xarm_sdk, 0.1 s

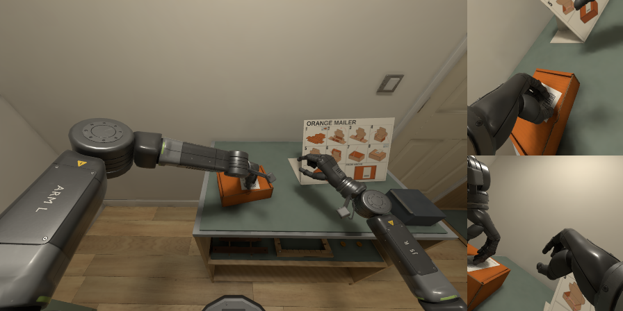R 518 -256 996, 69 53 -49, 44 24 87, 13, tips 15 27 124, 15 66 126, 7 43 75, -10 40 66, -21 39 60. L 513 -73 892, 1 -1 -100, -89 46 -1, 22, tips 15 -27 124, 21 -64 125, 4 -65 125, -12 -66 122, -27 -67 109. Base. Head 0 38. Camera 95 -2 1398, 76 0 -64, 0 -100 0
right.set_servo_cartesian([518.2, -255.6, 995.7, 119.5, -3.9, 125.3])
right.set_gripper_position(111)
right.move_thumb(15.0, 27.1, 124.1)
right.move_index(15.1, 65.9, 125.5)
right.move_middle(6.5, 43.4, 74.5)
right.move_ring(-9.6, 40.3, 65.7)
right.move_little(-21.1, 39.4, 59.5)
left.set_servo_cartesian([513.4, -73.2, 891.9, -179.2, -0.2, -117.5])
left.set_gripper_position(195)
left.move_thumb(15.2, -27.4, 124.1)
left.move_index(20.9, -63.8, 124.7)
left.move_middle(4.3, -65.0, 124.6)
left.move_ring(-12.2, -65.9, 121.6)
left.move_little(-27.0, -67.5, 109.2)
base.move(0.0, 0.0, 0.0)
head.move(-0.1, 38.0)

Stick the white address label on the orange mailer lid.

right.set_servo_cartesian([518.5, -255.8, 995.4, 119.6, -3.9, 125.3])
right.move_thumb(15.0, 27.7, 124.0)
right.move_index(15.3, 65.2, 125.1)
right.move_middle(5.7, 43.5, 74.1)
right.move_ring(-9.6, 40.2, 65.4)
right.move_little(-20.8, 39.5, 59.7)
left.set_servo_cartesian([511.6, -72.0, 885.2, -179.9, -0.1, -117.5])
left.set_gripper_position(197)
left.move_thumb(14.6, -28.6, 124.2)
left.move_index(20.9, -66.8, 125.7)
left.move_middle(3.3, -66.0, 125.5)
left.move_ring(-12.2, -66.0, 121.6)
head.move(-0.2, 38.0)
